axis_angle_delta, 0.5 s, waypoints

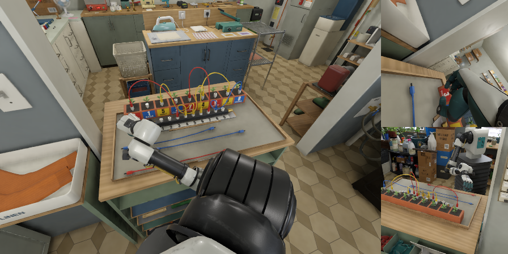R 495 -380 118, 36 -37 -86, 93 7 36, 11, tips 18 28 106, 18 65 108, 6 43 74, -10 40 66, -22 39 60. Base. Head -62 45. Camera 38 -76 645, 32 -62 -71, -88 -47 2

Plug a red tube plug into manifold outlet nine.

position: -3.6 5.1 -2.3; rotation: 0.86 0.02 -0.51 32.7; gripper: 1.1; thumb: 0.0 0.0 0.1; middle: 0.0 0.0 0.0; ring: 0.0 0.0 0.0; little: 0.0 0.0 0.0
base: 0.0 0.0 0.0
head: 0.1 0.0
